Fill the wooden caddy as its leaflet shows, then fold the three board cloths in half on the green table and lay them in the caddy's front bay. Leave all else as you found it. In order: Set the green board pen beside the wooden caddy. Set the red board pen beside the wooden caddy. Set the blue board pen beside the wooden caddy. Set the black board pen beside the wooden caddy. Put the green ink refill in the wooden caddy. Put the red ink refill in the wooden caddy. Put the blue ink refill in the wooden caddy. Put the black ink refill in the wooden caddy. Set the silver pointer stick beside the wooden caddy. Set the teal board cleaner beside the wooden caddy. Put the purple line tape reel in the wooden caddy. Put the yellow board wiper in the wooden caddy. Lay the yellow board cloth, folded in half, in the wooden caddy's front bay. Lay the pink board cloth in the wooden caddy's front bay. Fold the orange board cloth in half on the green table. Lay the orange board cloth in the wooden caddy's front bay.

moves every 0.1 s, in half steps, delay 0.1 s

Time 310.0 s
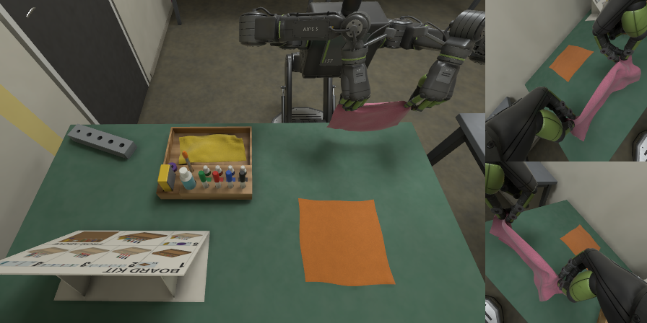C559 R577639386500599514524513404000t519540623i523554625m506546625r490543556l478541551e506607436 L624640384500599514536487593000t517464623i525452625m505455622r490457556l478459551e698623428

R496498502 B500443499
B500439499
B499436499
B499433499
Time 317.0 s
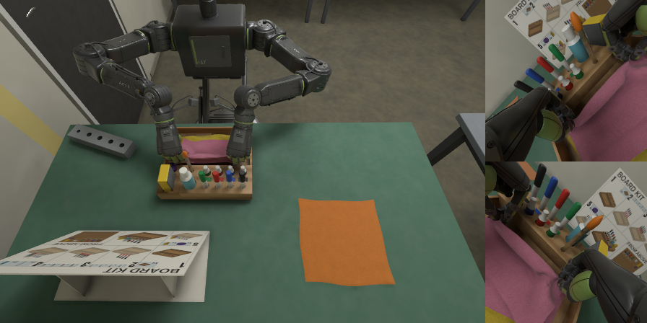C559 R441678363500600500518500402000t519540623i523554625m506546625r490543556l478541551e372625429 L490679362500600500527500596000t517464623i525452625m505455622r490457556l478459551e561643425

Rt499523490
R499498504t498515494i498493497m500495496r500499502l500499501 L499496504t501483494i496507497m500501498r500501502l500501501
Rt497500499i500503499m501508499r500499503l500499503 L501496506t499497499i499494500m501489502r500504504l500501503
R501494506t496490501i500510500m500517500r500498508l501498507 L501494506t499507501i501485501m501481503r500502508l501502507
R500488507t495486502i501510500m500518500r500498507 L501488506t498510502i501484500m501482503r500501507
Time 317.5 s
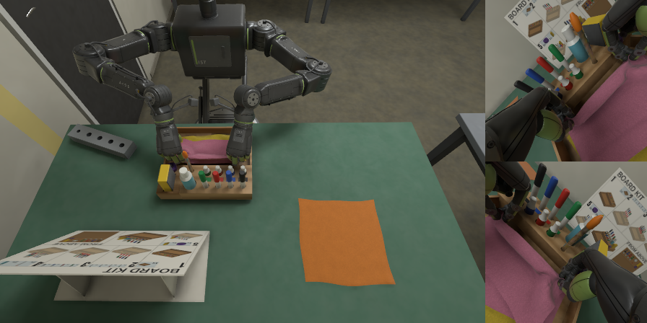C559 R441678364500600500518500402000t519541622i523557624m507551624r490542559l478540553e371625429 L490678362500600500527500596000t517462623i524448625m505450623r490460559l478460553e561643425

R500484507 L501484506t498510502i499487500m501482503
R499478504t499495501i500503501m500507501r500500502l500500502 L499480504i499495500m501485503r500500502l500500502
R501474506r500500502 L500476507t500501500m501489502
R500472510500498500500m500500501 L499472509m500501500r500500501l500500501
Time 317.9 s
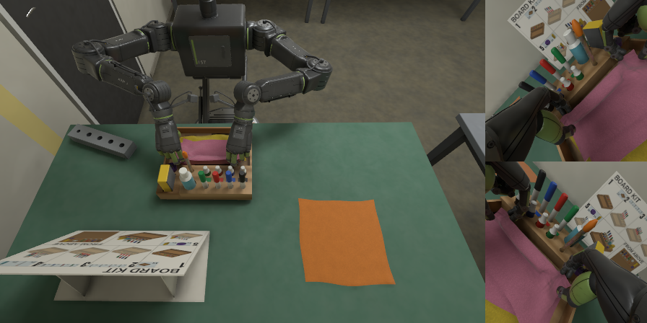C559 R441673365500600500518500402024t515528624i524566626m506567625r490540565l478539559e371623430 L489674364500600500527500596026t515472625i524434626m507429626r490460565l479461559e562641426

R499472512500494500500m500498500 L500470510500502500500m500505500
R499462514500490500500 L501460516m499506499
R500452517500486500500 L502448521500504500500
R501448523500488500500 L500444527500506500500
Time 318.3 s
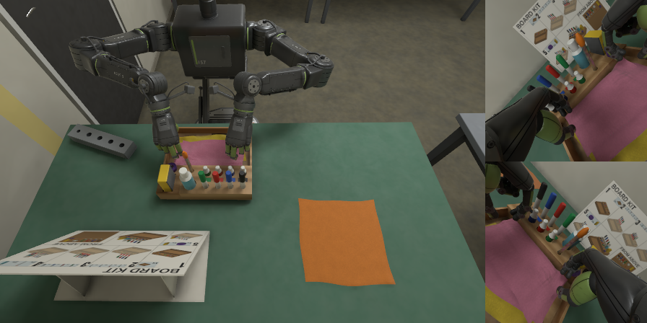C559 R441667367500600500524500403023t515528624i523566626m506565625r490540566l478539559e370622431 L490667366500600500528500596023t515472625i524434626m506434626r490460566l479461559e562639426

R498450526500492500500e491478516 L500446527500506500500
R497460520500494500500e495478514 L501458523
R499474514e497488508 L500472517500502500500
R500488507
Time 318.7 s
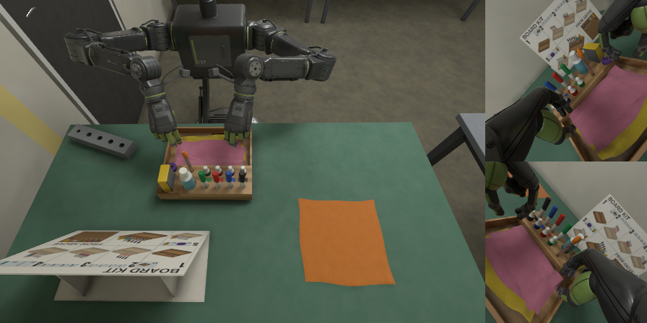C559 R441658372500600500529500404023t515528624i523566626m506565625r490540566l478539559e368617434 L490658371500600500532500595023t515472625i524434626m506434625r490460566l479461559e563634427

hold
L499498502
hold
hold
hold
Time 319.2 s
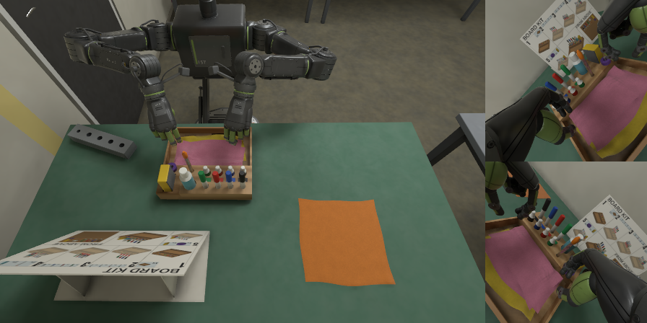C559 R441657372500600500529500404023t515528624i523566626m506565625r490540566l478539559e368617435 L490657371500600500532500595023t515472625i524434626m506434625r490460566l479461559e563633427

B500504500
B500515500
B500530500
B500543500
